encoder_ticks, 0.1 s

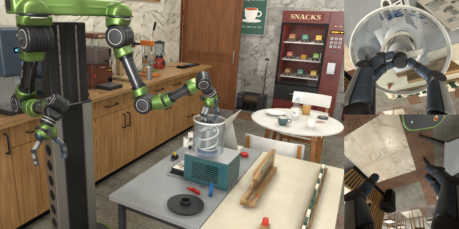R joints -3 -36 143 -41 -98 -91, 269 -284 1032, 18 0 -98, 3 100 1, 100, tips 0 -59 145, 12 58 147, -12 58 146. L joints 29 17 105 -28 -95 -139, 491 501 1090, -1 -3 -100, 19 98 -4, 23, tips 0 19 143, 12 -22 146, -12 -21 146. Torso joints 773. Base. Camera 1527 -825 1623, -68 68 -29, 70 71 3
2017,1641,3672,1584,934,1013,100,0,-59,145,12,58,147,-12,58,146,2375,2238,3247,1724,967,465,23,0,19,143,12,-22,146,-12,-21,146,773,0,0,2048

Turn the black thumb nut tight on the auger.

2016,1640,3673,1584,934,1015,100,0,-59,145,12,58,147,-12,58,146,2385,2229,3261,1769,995,403,8,0,1,136,12,-3,139,-12,-6,141,773,0,0,2048
